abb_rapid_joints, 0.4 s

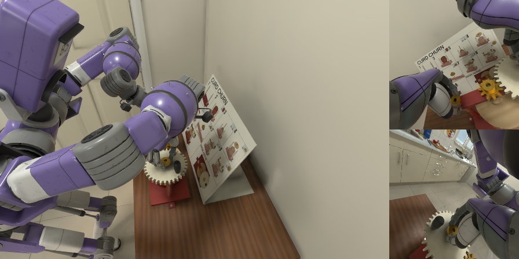R joints 156 22 -116 88 139 -112 -148, 437 -124 206, 0 -1 -100, -90 -44 0, 19, tips 15 28 124, 24 61 125, 6 63 125, -10 43 56. L joints 145 32 -89 130 77 -100 108, 436 50 195, 0 0 -100, -98 -21 0, 19, tips 16 -28 124, 24 -62 125, 6 -61 125, -10 -43 55. Torso joints 322. Base. Camera 430 -579 740, 15 72 -68, 98 -21 0
T_ROB_R: MoveAbsJ [155.6,22.4,-116.0,87.9,139.1,-112.5,-147.9], vmax, fine, tool0;
T_ROB_R: g_MoveTo 18.8;
T_ROB_R: Set_thumb [15.1,28.2,124.1];
T_ROB_R: Set_index [24.2,61.2,125.1];
T_ROB_R: Set_middle [6.3,62.8,125.3];
T_ROB_R: Set_ring [-10.0,43.2,56.0];
T_ROB_L: MoveAbsJ [145.1,31.6,-88.9,130.1,77.1,-100.3,108.0], vmax, fine, tool0;
T_ROB_L: g_MoveTo 18.9;
T_ROB_L: Set_thumb [15.6,-28.0,124.1];
T_ROB_L: Set_index [24.0,-62.4,125.4];
T_ROB_L: Set_middle [6.0,-61.5,124.9];
T_ROB_L: Set_ring [-10.0,-43.3,55.3];
Set_torso [321.7];
Set_base [0.0,0.0,0.0];

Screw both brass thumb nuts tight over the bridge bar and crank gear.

T_ROB_R: MoveAbsJ [156.2,23.7,-117.8,86.7,143.2,-109.7,-141.5], vmax, fine, tool0;
T_ROB_R: g_MoveTo 3.5;
T_ROB_R: Set_thumb [18.3,59.7,111.9];
T_ROB_R: Set_index [21.6,45.8,119.0];
T_ROB_R: Set_middle [5.0,44.9,117.3];
T_ROB_R: Set_ring [-10.0,43.2,55.2];
T_ROB_L: MoveAbsJ [143.9,35.4,-87.7,132.0,75.1,-95.1,97.9], vmax, fine, tool0;
T_ROB_L: g_MoveTo 3.2;
T_ROB_L: Set_thumb [20.0,-60.4,111.1];
T_ROB_L: Set_index [21.0,-43.4,118.4];
T_ROB_L: Set_middle [5.2,-46.8,117.9];
T_ROB_L: Set_ring [-10.0,-42.8,55.7];
Set_base [-0.2,0.0,0.0];
